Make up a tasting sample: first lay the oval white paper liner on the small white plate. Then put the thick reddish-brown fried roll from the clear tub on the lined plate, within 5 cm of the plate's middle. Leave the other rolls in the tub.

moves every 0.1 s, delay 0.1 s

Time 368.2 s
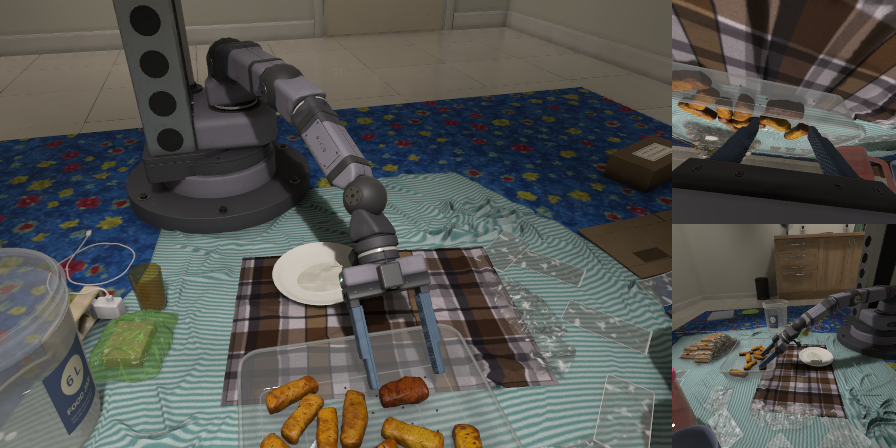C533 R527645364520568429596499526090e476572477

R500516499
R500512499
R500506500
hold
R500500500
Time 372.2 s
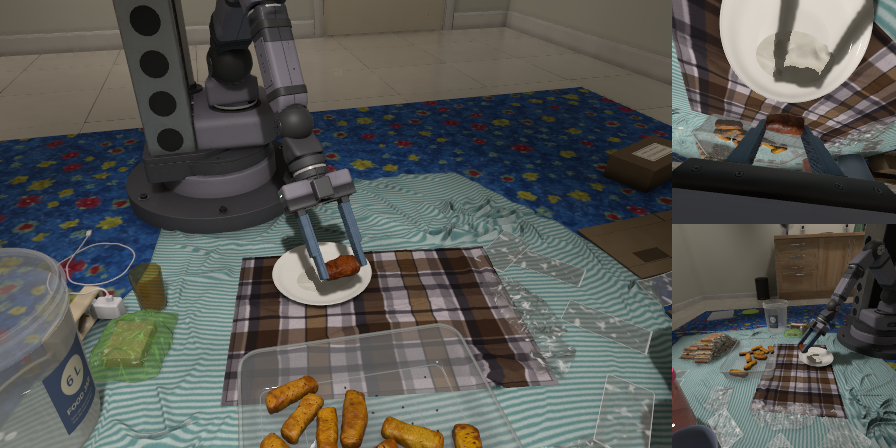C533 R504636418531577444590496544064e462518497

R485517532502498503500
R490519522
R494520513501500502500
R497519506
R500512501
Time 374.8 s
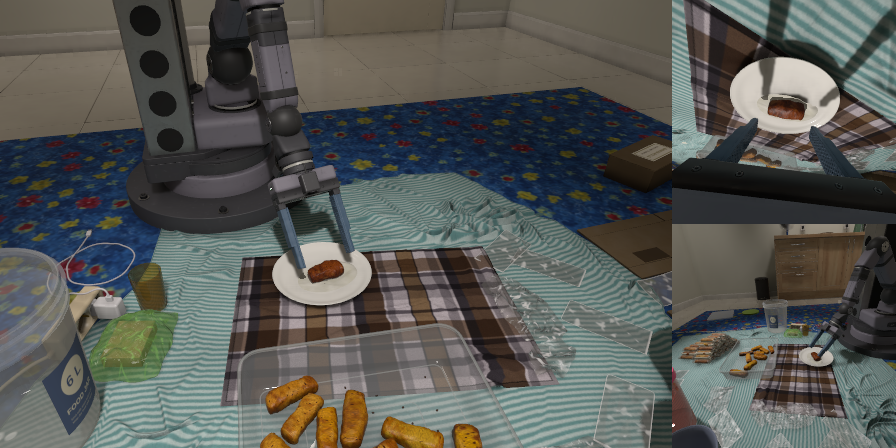C533 R497641435529579447589499546095e461515501

R497469505
R498479504
R499489503
hold
hold
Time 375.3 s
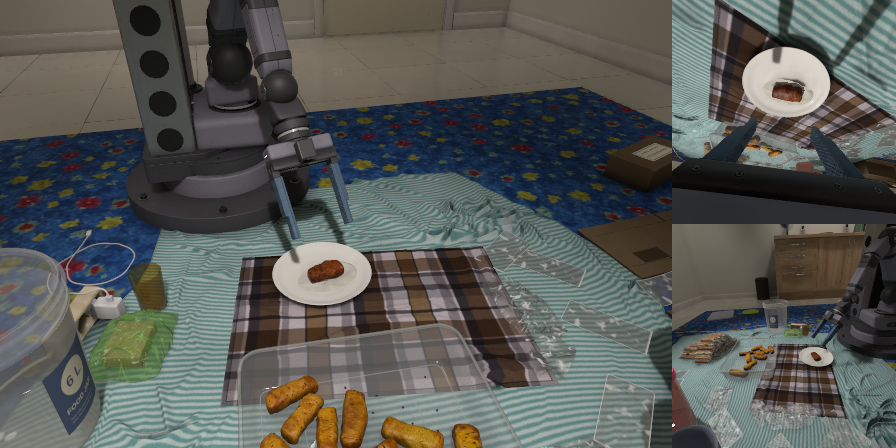C533 R495627438529579447589499546099e454507513

hold
hold
hold
hold
hold
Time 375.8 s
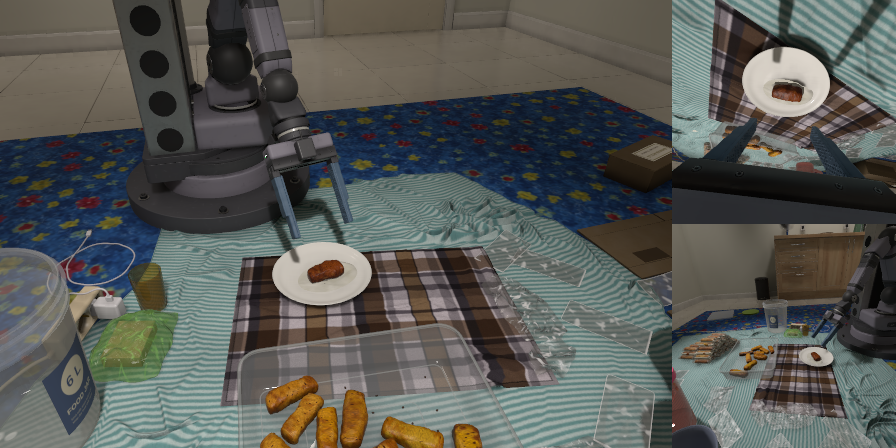C533 R495627438529579447589499546099e454507513

hold
hold
hold
hold
hold
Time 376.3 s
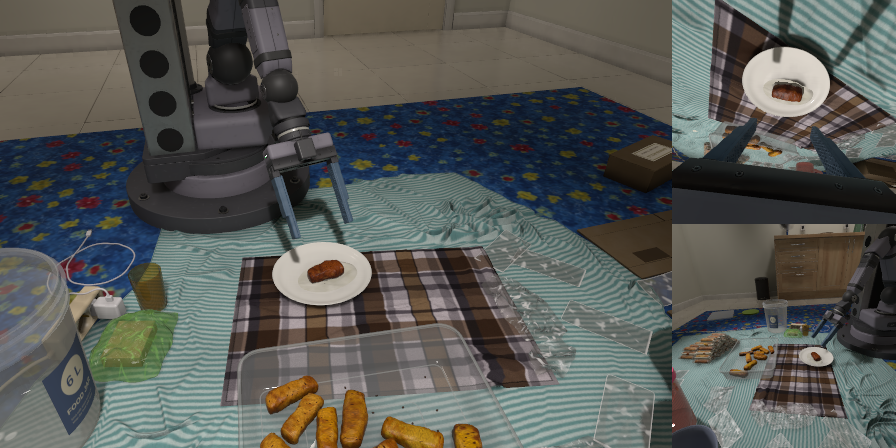C533 R495627438529579447589499546099e454507513

done
